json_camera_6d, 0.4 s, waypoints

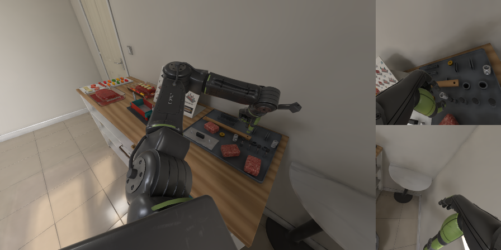R 339 269 -137, 0 80 60, 94 -20 26, 96, tips 15 -12 123, 21 106 124, 4 106 125, -13 107 122, -28 104 102. L 283 15 591, 0 79 61, -21 60 -78, 14, tips 15 -27 124, 15 -67 125, 6 -43 74, -10 -40 66, -22 -39 60. Base. Head 71 37. Camera 497, 0 -80 -61
{"right": {"position": [0.339, 0.269, -0.137], "rotation": [-0.328, -0.571, 0.753, 0.945, -0.197, 0.261], "gripper": 0.096, "thumb": [0.015, -0.012, 0.123], "index": [0.021, 0.106, 0.124], "middle": [0.004, 0.106, 0.125], "ring": [-0.013, 0.107, 0.122], "little": [-0.028, 0.104, 0.102]}, "left": {"position": [0.283, 0.015, 0.591], "rotation": [0.978, 0.126, -0.165, -0.208, 0.596, -0.776], "gripper": 0.014, "thumb": [0.015, -0.027, 0.124], "index": [0.015, -0.067, 0.125], "middle": [0.006, -0.043, 0.074], "ring": [-0.010, -0.040, 0.066], "little": [-0.022, -0.039, 0.060]}, "base": [0.000, 0.000, 0.000], "head": [1.237, 0.649]}

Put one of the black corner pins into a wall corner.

{"right": {"position": [0.339, 0.269, -0.137], "rotation": [-0.328, -0.571, 0.753, 0.945, -0.197, 0.262], "gripper": 0.096, "thumb": [0.015, -0.012, 0.123], "index": [0.021, 0.106, 0.124], "middle": [0.004, 0.106, 0.125], "ring": [-0.013, 0.107, 0.122], "little": [-0.028, 0.104, 0.102]}, "left": {"position": [0.282, 0.042, 0.612], "rotation": [0.980, 0.123, -0.159, -0.201, 0.596, -0.778], "gripper": 0.013, "thumb": [0.015, -0.026, 0.125], "index": [0.015, -0.067, 0.125], "middle": [0.006, -0.044, 0.074], "ring": [-0.010, -0.040, 0.067], "little": [-0.021, -0.039, 0.060]}, "base": [0.000, 0.000, 0.000], "head": [1.236, 0.650]}
